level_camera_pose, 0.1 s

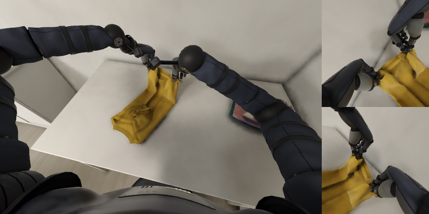R 67 377 439, -1 99 14, -2 -14 99, 0, tips 16 41 125, 22 52 126, 5 50 126, -12 47 122, -28 49 110. L -54 376 518, 10 99 10, -74 14 -66, 0, tips 15 -42 125, 21 -55 127, 4 -48 126, -13 -47 122, -28 -49 109. Base. Head 6 54. Camera 535, 0 81 58, 100 0 0
R517594360499599514498486599000t500500500i500500500m500500500r500500500l500500500 L486594380510599510426514434000t500500500i500500500m500500500r500500500l500500500 B500500500 E500500

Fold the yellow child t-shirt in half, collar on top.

R513592354499599516495484599000t505544474i497473486m500487493l500501500 L482592374513599511426517434000t506457475i498527487m502513492
